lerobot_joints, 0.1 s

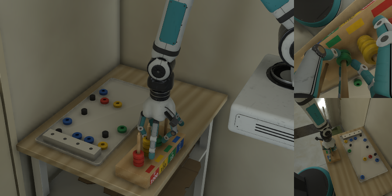R joints -14 36 132 1 11 15, 409 85 72, 0 0 -100, 100 -4 0, 30, tips 0 -22 146, 89 -29 145, 15 20 146, -14 18 146, -100 -33 140. Torso joints 765. Base. Camera -53 1099 915, 38 -76 -53, -89 -46 3
{"j1.pos": -13.5, "j2.pos": 36.4, "j3.pos": 132.3, "j4.pos": 0.5, "j5.pos": 11.3, "j6.pos": 15.3, "grip.pos": 19, "thumb_x.pos": 0.0, "thumb_y.pos": -21.5, "thumb_z.pos": 145.5, "index_x.pos": 89.3, "index_y.pos": -28.8, "index_z.pos": 144.7, "middle_x.pos": 14.7, "middle_y.pos": 20.1, "middle_z.pos": 146.4, "ring_x.pos": -13.8, "ring_y.pos": 18.2, "ring_z.pos": 146.0, "little_x.pos": -99.9, "little_y.pos": -32.6, "little_z.pos": 139.9, "t1.pos": 765.2, "forward.pos": 0.0, "left.pos": 0.0, "turn_left.pos": 0.0}

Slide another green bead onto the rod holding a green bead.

{"j1.pos": -13.4, "j2.pos": 34.1, "j3.pos": 133.0, "j4.pos": 0.5, "j5.pos": 12.9, "j6.pos": 15.2, "grip.pos": 20, "thumb_x.pos": 0.0, "thumb_y.pos": -22.5, "thumb_z.pos": 145.5, "index_x.pos": 89.2, "index_y.pos": -28.7, "index_z.pos": 144.7, "middle_x.pos": 13.6, "middle_y.pos": 19.8, "middle_z.pos": 145.8, "ring_x.pos": -13.8, "ring_y.pos": 19.2, "ring_z.pos": 146.0, "little_x.pos": -100.2, "little_y.pos": -32.7, "little_z.pos": 140.1, "t1.pos": 765.3, "forward.pos": -0.1, "left.pos": 0.2, "turn_left.pos": 0.0}
